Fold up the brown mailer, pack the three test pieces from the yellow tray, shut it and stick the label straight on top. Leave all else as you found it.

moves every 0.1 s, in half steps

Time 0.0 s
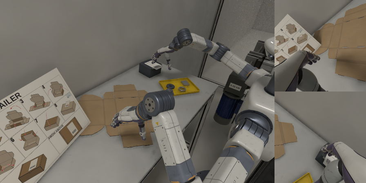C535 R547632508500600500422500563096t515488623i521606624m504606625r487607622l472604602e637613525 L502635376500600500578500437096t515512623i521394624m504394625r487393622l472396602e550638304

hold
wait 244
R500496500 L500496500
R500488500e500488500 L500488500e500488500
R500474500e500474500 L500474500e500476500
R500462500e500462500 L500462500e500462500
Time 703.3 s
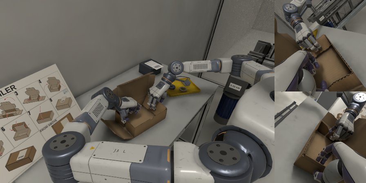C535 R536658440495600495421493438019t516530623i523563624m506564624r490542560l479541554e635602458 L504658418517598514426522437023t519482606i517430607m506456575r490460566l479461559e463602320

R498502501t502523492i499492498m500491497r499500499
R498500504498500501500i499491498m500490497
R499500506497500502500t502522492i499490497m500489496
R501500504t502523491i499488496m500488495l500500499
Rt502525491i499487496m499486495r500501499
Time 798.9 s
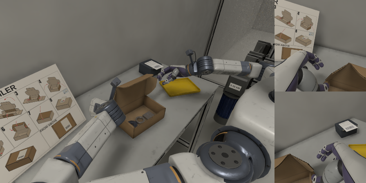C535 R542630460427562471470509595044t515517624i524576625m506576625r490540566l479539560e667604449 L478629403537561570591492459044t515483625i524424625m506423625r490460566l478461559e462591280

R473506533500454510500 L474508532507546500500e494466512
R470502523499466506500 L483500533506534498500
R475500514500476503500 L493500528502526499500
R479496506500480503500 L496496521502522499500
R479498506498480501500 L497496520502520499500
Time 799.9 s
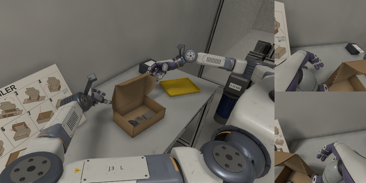C535 R530629466448557437427508568045t515517624i524576625m506576625r490540566l479539560e652606455 L474629416569557545559493419045t515484625i524424625m506423625r490460566l478461559e460587293

L500498513
Rt500501500 L504500505502504499500
hold
R500500500 L500500500t501498499
hold
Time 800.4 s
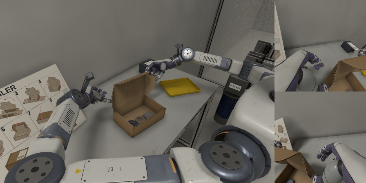C535 R529629466451557434423507564044t515517624i524576625m506576625r490540566l479539560e649607455 L474629417572556541554493416045t514484624i524424625m506423625r490460566l478461559e460590296

Lt501497500
hold
R496500495496500495500t500501500 L504500502496498498500
R486502485486504485500 L514502509486496488500t502498500
R481502474482508479500 L527502512480492483500t502498500
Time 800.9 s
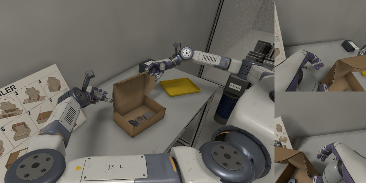C535 R527629464453556432425516564045t514517624i524576625m506576625r490540566l479539560e648606456 L476629418574555539555485418044t514483624i524424625m506423625r490460566l478461559e460589297

R489502466492510486500 L535504506487490492500
R499502458504510499500 L540502497501490504500
R498502454513510508500t501502500 L543500497508490511500
R488500454513508510500 L544498505511492512500
R477500462509506508500e497494502 L539498518508496507500
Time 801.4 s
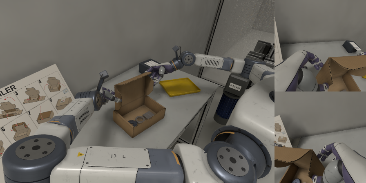C535 R525630454447558438430512571045t514517624i524577625m506577625r490540566l479539560e650604456 L485629419568557546562489422043t514482624i523424625m506423625r490460566l478461559e460580298

R473500470t502501500 L531500524504498502500
R481500484 L519500518500498500500
Rt503501501
Lt502500500
L503500500
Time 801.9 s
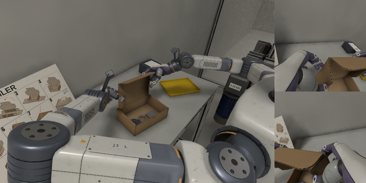C535 R522630451446558439431511571044t515518625i524576625m506577625r490540566l479539560e648603456 L488630422567557547562490423043t515481624i523423625m506423625r490460566l478461559e460575302

Rt502501500
Lt502501500
hold
Rt501502499i500495500m500495500 Lt502496500i501500500m500505500
R493500498t500501499 L505498506t501496500
R488500494t500501500i500495500m500495500 L508498514t500496500m500505500
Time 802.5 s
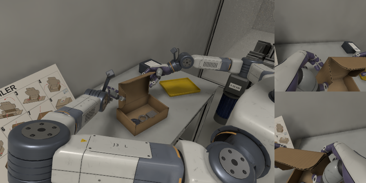C535 R521630451446558439431511571039t514518624i524572625m506572625r490540566l479539560e647604456 L489629422568557547562490423040t514480624i524422625m506428625r490460566l478461559e460575303

R484498492t500499500i500495500m500495500 L510498517t500501500m500505500
R482498489i500495500m500495500 L512498519i499500500m500505500
R479498486i500495500m500495500 L513498518i499500500
R477496482501500502500t501504500i499499500m500499500 L517496520503502500500t501498500m501502501
R474496479501498502500t501511499i499497499m500497499r500501500l500501499 L522496523t501498500m501501503
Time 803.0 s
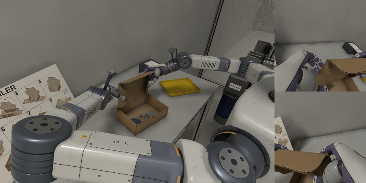C535 R519630452445559441433510573034t515518624i524567626m506567625r490540563l479539559e645604457 L489629425566558548564490424043t515488625i523422625m505437621r490460566l478461559e460574305

R474496475502496503500t502517497i499494498m500495497r500501498l501500497 L526494525506504501500
R475498474t501517496i499494498m500494497r500501498l501501497 L528496524t500497500
R475496471t501515496i499493498m499493498r499501498 L528496521t500497499m502496505
R475496471501494504500i500494499r499501498l501501498 L527494520504506499500t499497500
R475496471m500495500l500500498 L527494520t499499500m501494507
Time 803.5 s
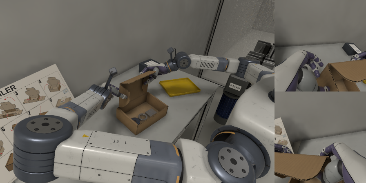C535 R517629452444559442432508573008t516535621i523557623m506559622r489543555l479540555e644604457 L489629427565559548564492423039t514490624i523422625m505451615r490460566l478461559e460575307

R480498473t500506499i500496500m500496500r500500501l500500498 L526494518504504499500m501490510
Rt500507499l500500498 Lm501489511
Rt500508499i499497500m500497500l500501498 Lm501488512
Rt500510498i500496499m500496499l500501498 Lm501487512
Rt501511497i500496499m500495499r500500501l500501498 Lm501487513
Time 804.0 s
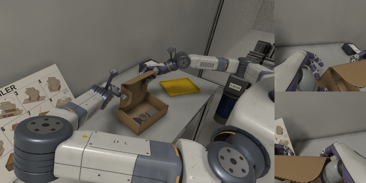C535 R516629452444559441432508573006t516534622i523554623m506556623r489543554l478541552e643604457 L489629427565558548563493423038t514494625i523422625m505460611r490460566l478461559e460576307

Ri500496499 Lm501486514
R484502475t501512497l500501499 Lm501486514
Lm502485514
Lt501497500m502485515
Lt501498500
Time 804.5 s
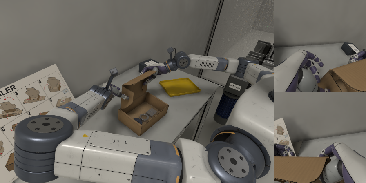C535 R516628452445559441431508572006t515533623i523552623m506555623r489544555l477542551e643604457 L490629427566558548563493423036t514496624i523422625m504466609r490460566l478461559e460576307

Lt501499500m502482516
Lt501492500i500503500m502480515r500500499
Lt501490500m502482513r500500498l501500499
R487502480 L512492509t501491500i500502500m502481513r500500499
L505492504i500497500m503463518
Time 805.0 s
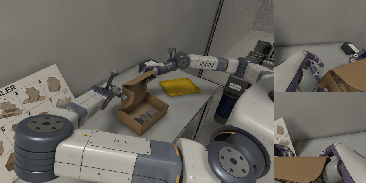C535 R516628452445559441431508572006t515533623i523553623m506555623r489544555l477542551e643604457 L490630427566558548563493422033t514492624i523425625m504464609r490460564l479461558e460575307

R488504481 L499492498t501495500i500494500m503460516r500500501l500500501
R490502483 L495492494i500494500m502456514r500500502
Rt501513496i499495499m500494498l501500500 L495494494m501458510e499508488
R491500484 L495498494m500464507e498516487
Ri499493498 L496500495m501472504
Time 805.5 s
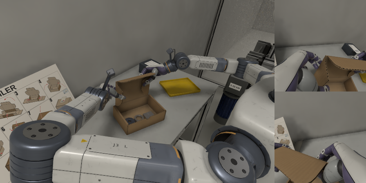C535 R516629450445559441431508572006t514534623i523555625m506554624r490543555l478542551e642605457 L487628424566558549563493423058t515488624i524415625m505416623r490460566l479461559e460576304

Lm501478503
Rt503512497i499494498m499496499 L500502500m501501501
Rt503509497i499496498m499498499 Lm500513500
Lm500515500
Rt503509497
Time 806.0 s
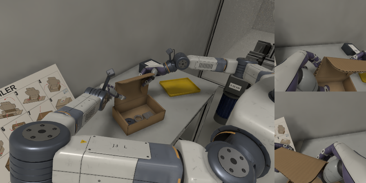C535 R515629450445559440431508572006t514534623i524555624m506555624r490543555l478542551e642605457 L488628424566557548563493422057t515488624i524418625m506415625r490460566l479461559e460576303

Rt503510497i499494498m500496498 L491504492500502500500
Rt503512496 L479508478499504498500m500502500
Rt503514496i498493498m500495498 L463510468497506500500
L455508464499510498500
Rt503515495i498491497m500494497 L449504469500512500500
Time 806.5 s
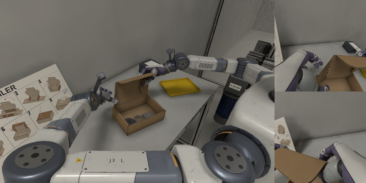C535 R515629450445559441431508572006t514534623i523555625m506555624r490543555l478542551e642605457 L480630418569557544559492419055t515488624i524418625m506418625r490460566l479461559e460583297

Rm500493497 L448502477500514500500
L454498499500514500500
L469496526502512499500
Rt503513496i499493497m499495498 L481494544502512499500
Rt503510497i499494498m499496499 L484494552500512500500e500508563
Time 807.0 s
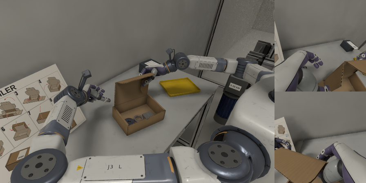C535 R515629450445559441431508572006t515534624i524554625m506554624r490543555l478542551e642605457 L472630422574557537549492413055t515488624i524418625m506418625r490460566l479461559e460593300

L496496541500508500500
L517498520
Rt503511497 L534502499
Rt503512497 L540502493
Rt503514495i498493497m500495497 L540502497500496500500
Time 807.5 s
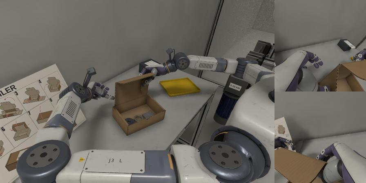C535 R515629450445559441431508572006t515534624i524554625m506554625r490543555l478542551e642605457 L477630425575557535547492412055t515488624i524418625m506418625r490460566l479461559e460592305

Rt504516495i498492497m500494497 L541502504500496500500t500501500
Rt504516494 L540500513500496500500
L537500519
L529498518
L514500509
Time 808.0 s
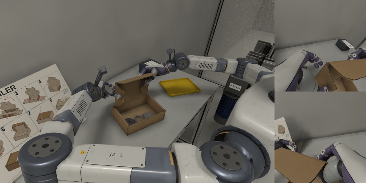C535 R515629450445559441431508572005t515534624i524554625m507554624r490543555l478542551e642605457 L485630428574557537549492413056t514489624i524418625m506418625r490460566l479461559e460589307

Lt502501501
hold
hold
L507500502t501496500i500505500m500505500
L511500504501498502500
L515500504i500505500m500505500
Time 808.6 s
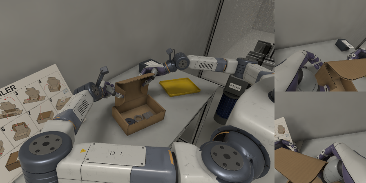C535 R515629450445559441431508572005t515534624i523554625m507554624r490543555l478542551e642605457 L487630429573557537550492414049t514486625i523422625m506422625r490460566l479461559e460589308

L514498502t500496500i500505500m500505500
L514500505t501501500i500505500m500505500
L512498506t501502500i500505500m500505500
L510500507i500505500m500505500
L510498507i500505500m500505500e500490510
